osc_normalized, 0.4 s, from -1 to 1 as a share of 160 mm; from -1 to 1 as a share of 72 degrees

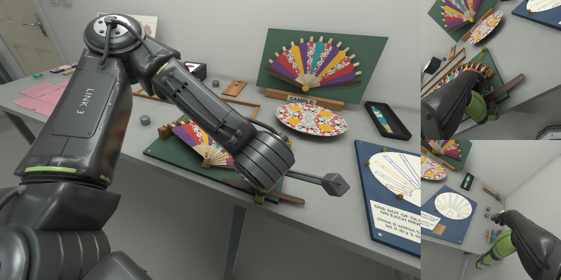R 441 -387 1162, 0 0 -100, 100 0 0, 96, tips 15 -12 123, 21 106 124, 4 106 125, -13 107 122, -28 104 102. L 385 104 869, 0 0 -100, -98 -22 0, 16, tips 17 -25 107, 17 -69 108, 6 -43 74, -10 -40 66, -21 -39 60. Base. Head 35 40. Camera 91 47 1252, 63 45 -64, 58 -82 0

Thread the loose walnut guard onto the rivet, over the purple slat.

[0.000, 0.000, 0.000, 0.000, 0.000, 0.000, -1.00, 0.000, 0.000, 0.000, 0.000, 0.000, 0.000, 0.000, 0.000, 0.000, 0.000, 0.000, 0.000, 0.000, 0.000, 0.000, -0.002, -0.002, -0.003, 0.000, 0.000, 0.000, 0.81, 0.006, -0.031, -0.007, 0.001, 0.033, -0.004, 0.000, 0.000, 0.000, 0.000, 0.000, 0.000, 0.000, 0.000, 0.000, 0.000, 0.000, 0.000, 0.000, 0.000]
